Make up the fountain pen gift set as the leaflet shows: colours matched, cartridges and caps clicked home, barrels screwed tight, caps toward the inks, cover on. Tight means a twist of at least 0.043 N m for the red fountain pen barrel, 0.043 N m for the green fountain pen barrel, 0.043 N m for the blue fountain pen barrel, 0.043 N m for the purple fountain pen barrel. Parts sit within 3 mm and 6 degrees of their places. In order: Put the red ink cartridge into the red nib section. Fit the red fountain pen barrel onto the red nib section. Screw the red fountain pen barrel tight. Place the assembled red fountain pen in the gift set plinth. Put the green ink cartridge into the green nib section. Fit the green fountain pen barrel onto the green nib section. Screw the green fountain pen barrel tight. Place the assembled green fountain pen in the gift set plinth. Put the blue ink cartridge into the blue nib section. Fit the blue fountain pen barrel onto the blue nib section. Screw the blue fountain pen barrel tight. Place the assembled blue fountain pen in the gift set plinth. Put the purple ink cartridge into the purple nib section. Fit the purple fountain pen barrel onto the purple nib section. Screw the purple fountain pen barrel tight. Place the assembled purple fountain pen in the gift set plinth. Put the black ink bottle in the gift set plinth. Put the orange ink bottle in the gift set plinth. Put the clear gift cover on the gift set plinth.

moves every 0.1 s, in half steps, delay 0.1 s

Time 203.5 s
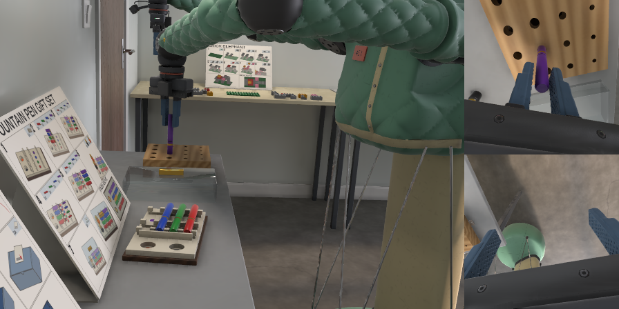C514 R433532705500600500492500600110e524505788 L456573603500600500595500470021e514491493

L502498500500390500500e492498516
L504498499500386500500
L504496499500390500500e493498514
L503498497500390500500
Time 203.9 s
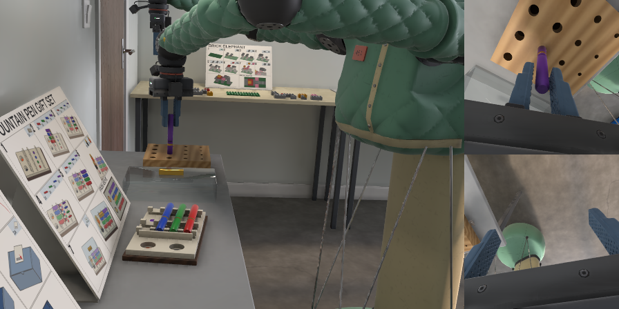C514 R433532705500600500492500600110e524505788 L456574603500600500586500550021e514488494

L502496500500388500500e493496514
L502498500500390500500
L502498500500390500500e493498514
L503498497500390500500
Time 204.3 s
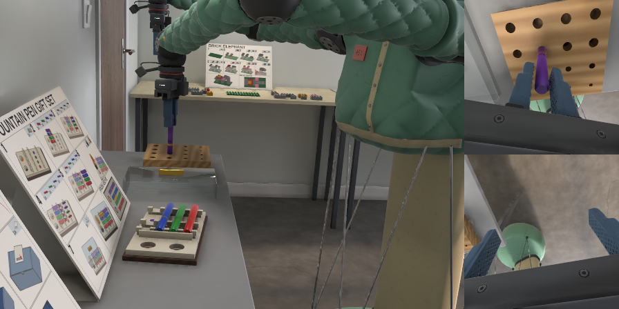C514 R433532705500600500492500600110e524505788 L456574603500600500510500600021e514485495

L504496499500390500500e495490514
L504496499500390500500
L502496500500388502500
L502498500500390500500e493496514
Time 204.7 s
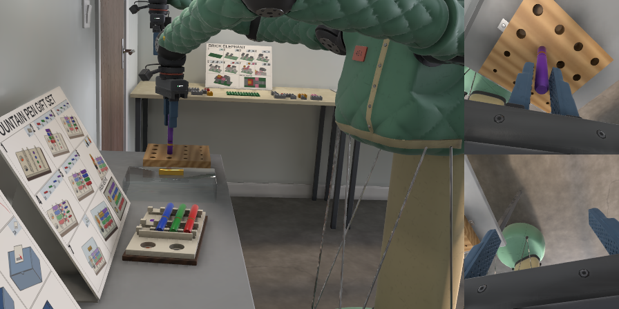C514 R433532705500600500492500600110e524505788 L456574603500600500434500575021e514482495

L502498500500386500500
L502498500500390500500e494492516
L504498499500404500500
L504496499500418500500e495492514
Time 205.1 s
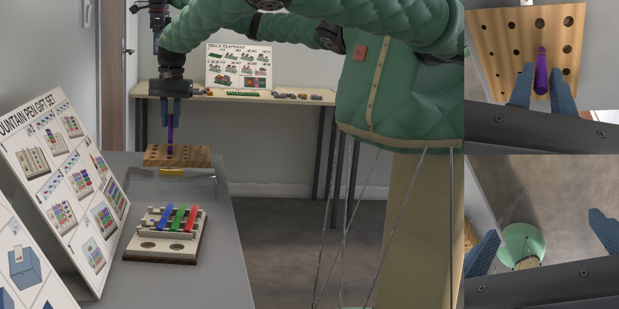C514 R433532705500600500492500600110e524505788 L456574603501600500401501512021e514480497

L504498499500452502500
L502496500500482502500
hold
L502496500500500500500
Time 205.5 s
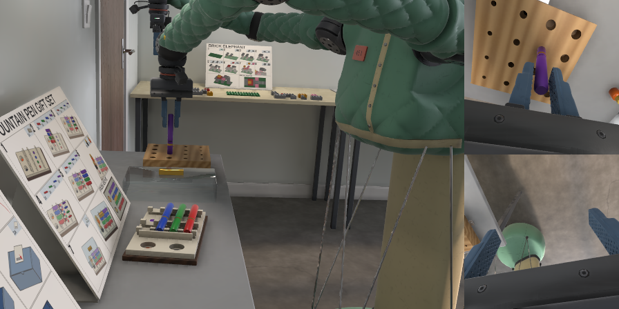C514 R433532705500600500492500600110e524505788 L456574603500600500402500482021e514477497

L502498500500500500479
hold
hold
L504496499
hold
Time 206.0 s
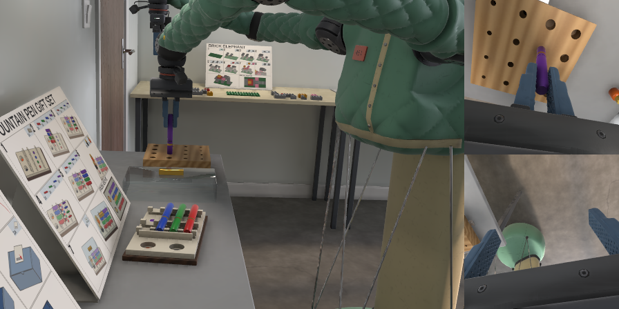C514 R433532705500600500492500600110e524505788 L456574603500600500402500482014e514477497

L503500497500502500500
L502504500500506500500
L502506500500536500500
L502508500500572500500e492524508
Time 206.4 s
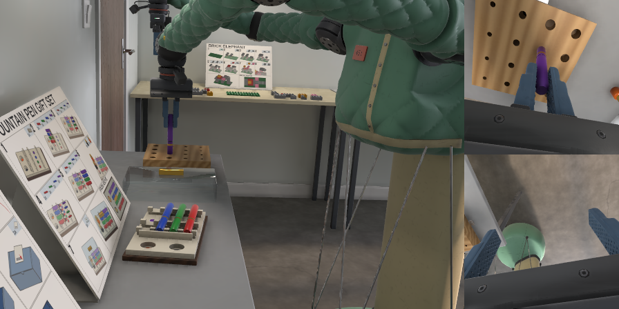C514 R433532705500600500492500600110e524505788 L456574603500600500401500487014e514478497

L503508497500596500500
L503508497500606500500
L503508497500612500500e493532504
L504508499500614500500e493526506
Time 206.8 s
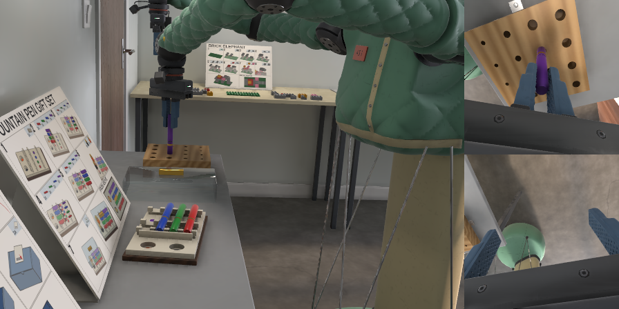C514 R433532705500600500492500600110e524505788 L456574603500600500424500565014e514482496

L504508499500612500500e493526506
L503508497500612500500e493526506
L503508497500614500500e493528506
L503508497500614502500e493528506
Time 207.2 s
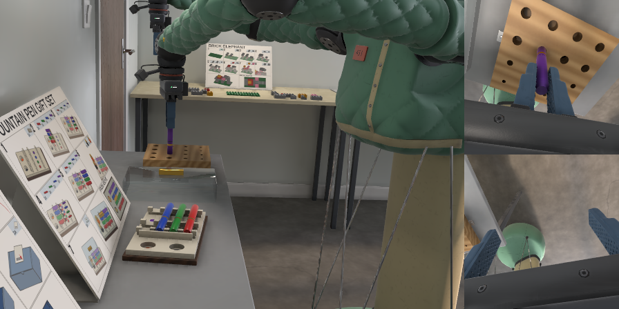C514 R433532705500600500492500600110e524505788 L456574603501600500497500600014e514485495

L504506499500612502500e495526503
L504508499500612500500
L501508498498614500500e494524508
L501506498500616500500e494516510
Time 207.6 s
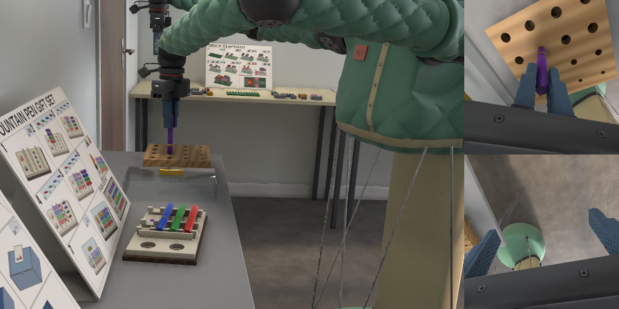C514 R433532705500600500492500600110e524504788 L456574603501600500565500576014e514487494

L504506499500612500500
L503506497500612502500e494522508
L503506497500612502500
L503508497500610500500e494522508
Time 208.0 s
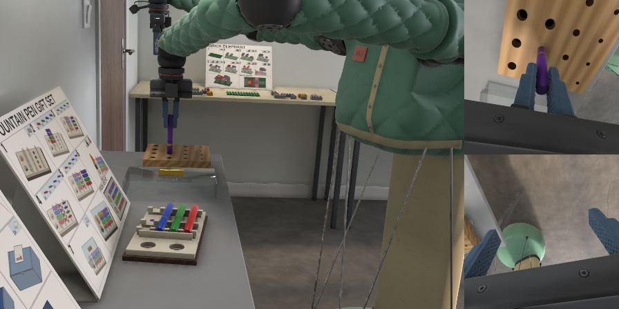C514 R433532705500600500492500600110e524505788 L456574603500600500600500493014e514490494

L503506497500610500500e495518505
L504506499500608500500
L504506499500608502500e494518510
L503506497500606502500
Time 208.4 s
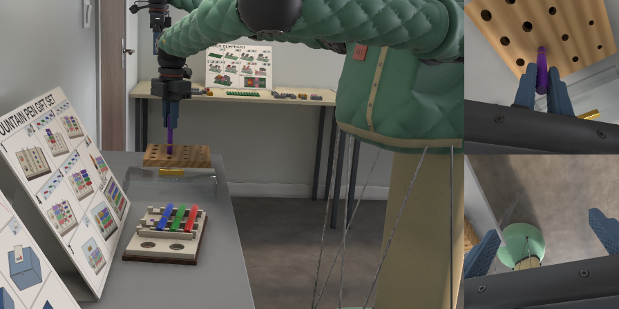C514 R433532705500600500492500600110e524504788 L456574603500600500572500430014e514491493

L503506497500608500500e495520505
L502506500500608500500
L502506500500610500500e494512510
L504506499500610500500
